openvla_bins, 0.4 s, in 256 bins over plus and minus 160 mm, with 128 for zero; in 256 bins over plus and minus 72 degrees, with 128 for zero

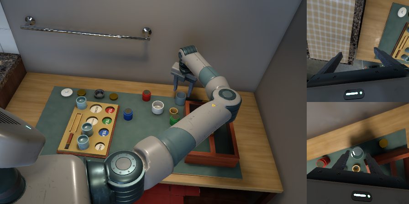R 150 -56 1332, -1 59 81, 87 41 -29, 67. L -731 -63 989, -8 68 73, 96 -14 24, 128. Base. Camera 1015, 8 -68 -73

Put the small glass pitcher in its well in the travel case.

128 128 129 128 128 128 133 128 128 128 128 128 128 255 128 128 128
